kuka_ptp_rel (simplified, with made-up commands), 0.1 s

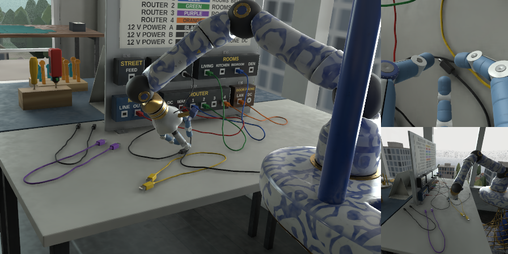R joints -23 62 36 84 112 -87 153, 493 213 856, 23 -67 -71, -26 66 -71, 30, tips 0 -23 147, 20 11 146, -20 12 147. Torso joints 540. Base. Camera -623 746 1315, 85 -42 -32, -42 -90 7

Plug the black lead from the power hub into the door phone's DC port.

PTP_REL {A1 -0.26, A2 0.46, A3 -0.13, A4 -0.61, A5 -0.37, A6 0.12, A7 -0.43}
GRIP(30.3)
